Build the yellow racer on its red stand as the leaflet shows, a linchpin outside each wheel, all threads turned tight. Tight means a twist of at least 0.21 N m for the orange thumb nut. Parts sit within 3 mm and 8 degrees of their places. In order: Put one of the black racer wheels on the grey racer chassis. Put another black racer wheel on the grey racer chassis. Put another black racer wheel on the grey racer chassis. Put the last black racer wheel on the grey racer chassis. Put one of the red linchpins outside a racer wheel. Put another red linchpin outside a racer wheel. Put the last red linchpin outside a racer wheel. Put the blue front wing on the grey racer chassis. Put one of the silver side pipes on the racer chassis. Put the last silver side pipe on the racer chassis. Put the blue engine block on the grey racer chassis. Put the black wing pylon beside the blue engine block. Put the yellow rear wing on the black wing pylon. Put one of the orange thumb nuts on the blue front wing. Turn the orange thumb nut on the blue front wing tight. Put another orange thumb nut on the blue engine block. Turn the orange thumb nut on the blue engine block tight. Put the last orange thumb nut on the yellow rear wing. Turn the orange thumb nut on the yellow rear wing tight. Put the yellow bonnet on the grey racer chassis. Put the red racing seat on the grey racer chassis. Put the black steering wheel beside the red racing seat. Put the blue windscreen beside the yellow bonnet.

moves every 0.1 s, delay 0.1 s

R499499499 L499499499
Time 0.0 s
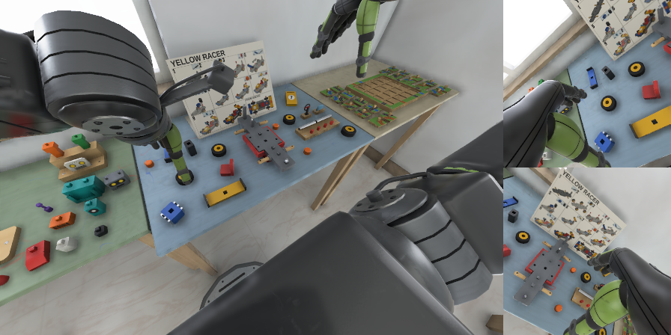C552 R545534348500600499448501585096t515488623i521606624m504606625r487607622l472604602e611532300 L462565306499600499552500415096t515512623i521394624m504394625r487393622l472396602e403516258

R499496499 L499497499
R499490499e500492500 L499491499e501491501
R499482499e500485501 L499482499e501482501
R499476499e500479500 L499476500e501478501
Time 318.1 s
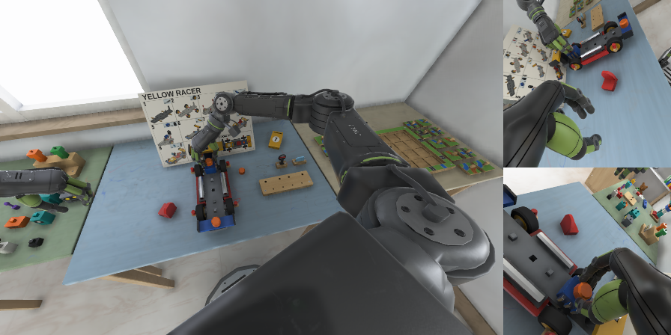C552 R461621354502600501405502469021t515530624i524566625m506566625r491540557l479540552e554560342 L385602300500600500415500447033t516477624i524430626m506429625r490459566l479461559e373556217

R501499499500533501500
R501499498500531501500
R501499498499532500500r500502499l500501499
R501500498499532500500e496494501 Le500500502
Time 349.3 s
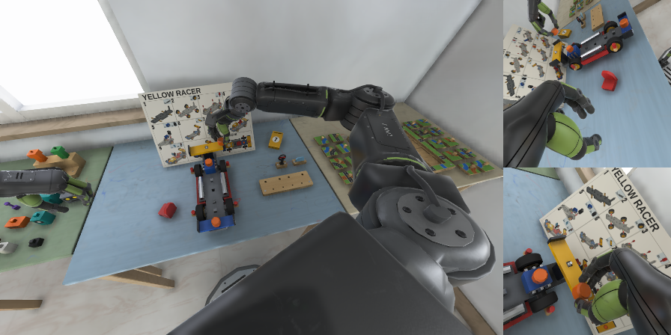C552 R470604366502600500417501556021t515529624i524566625m506565625r490543556l478542551e563559340 L385603300500600499415500447033t516477624i524430626m506429625r490459566l479461559e373556217

R467511508501477501500t500506499i499497499m500497499
R482519504501487501500t500505499
R494515501501495501500r499500501l500500501
Rm500498499
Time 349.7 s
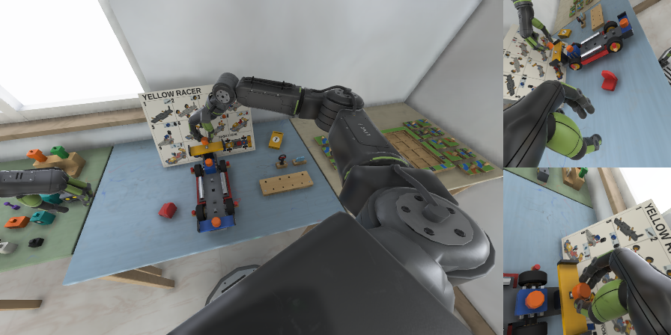C552 R457609369501600500404501529022t515529624i524566625m506565625r490543556l478542551e554562342 L385603300500600499415500447033t516477624i524430626m506429625r490459566l479461559e373556216

Ri500498499r500499502
Rt500505499l501499501
Rt500506498i500497499
Rt500508498i499496499m500496499l501500500
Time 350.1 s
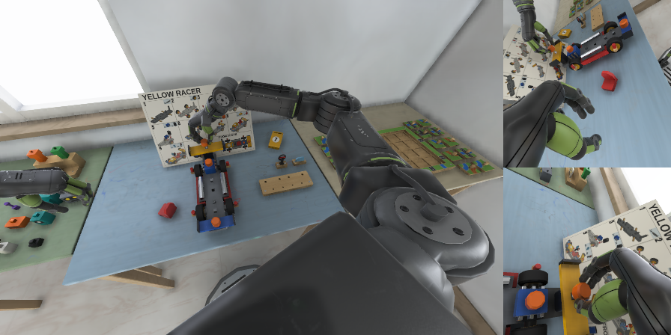C552 R457610369500600501404500529022t515529624i524566625m506565625r490542558l478541553e553562342 L385602300500600500415500447033t516477624i524430626m506429625r490459566l479461559e373556217

Rt500509497i499495499m500495498r500501499l500501499
Rt500511497i499494499m500494498r500501498
Rt500512497
Rt500513497i499493499m500494498l500500499
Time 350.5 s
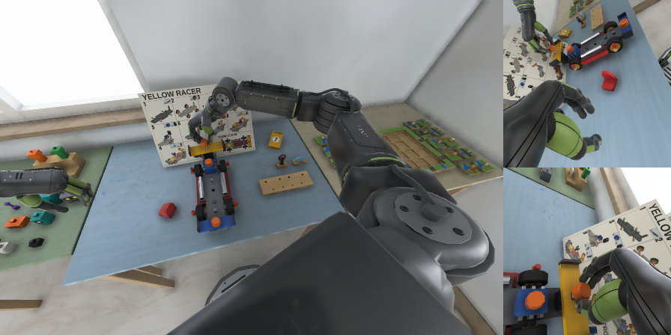C552 R457610369500600501404500529021t515529624i524566625m506565625r490543557l478542552e553563342 L385602300500600500415500447033t516477624i524430626m506429625r490459566l479461559e373556217

R501499499t501512497
hold
R502500500499500500500t500508498i499496499m500496499
R503500501498500501500t500506499i500497499m500497499
